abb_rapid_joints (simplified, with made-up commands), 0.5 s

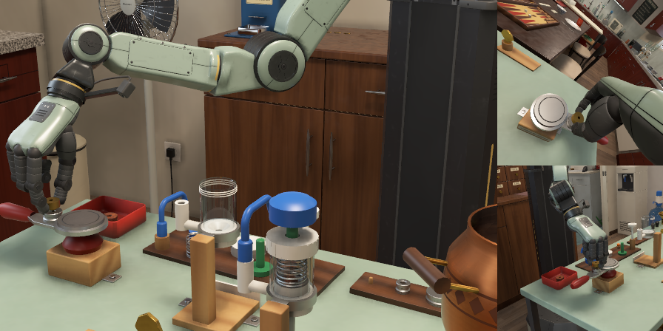R joints 24 32 73 22 -74 -37, 734 -188 118, 1 1 -100, 97 23 1, 9, tips 17 37 149, 24 77 151, 9 52 85, -14 49 76. Torso joints 650. Camera 1268 853 563, -65 -69 -33, -73 69 0
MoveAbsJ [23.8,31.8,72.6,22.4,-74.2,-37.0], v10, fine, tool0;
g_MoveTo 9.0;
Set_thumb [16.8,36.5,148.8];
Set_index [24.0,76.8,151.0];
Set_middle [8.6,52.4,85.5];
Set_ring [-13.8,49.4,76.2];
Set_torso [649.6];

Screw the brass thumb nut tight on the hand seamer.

MoveAbsJ [23.7,31.8,72.7,22.2,-74.4,-36.9], v10, fine, tool0;
g_MoveTo 16.1;
Set_thumb [15.4,31.4,148.7];
Set_index [24.0,81.4,151.1];
Set_middle [8.5,52.4,85.5];
Set_ring [-13.8,48.8,75.9];
